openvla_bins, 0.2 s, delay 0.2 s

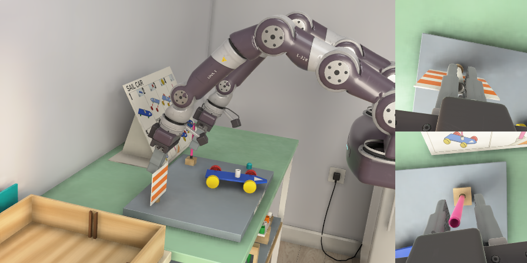R -7 39 1706, -43 84 34, 20 -27 94, 36. L -116 97 1409, -38 85 36, 30 -26 92, 12. Base. Camera 642, 9 -95 -30

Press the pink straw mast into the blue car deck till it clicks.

128 128 128 128 128 128 0 128 128 128 128 128 128 0 128 128 128
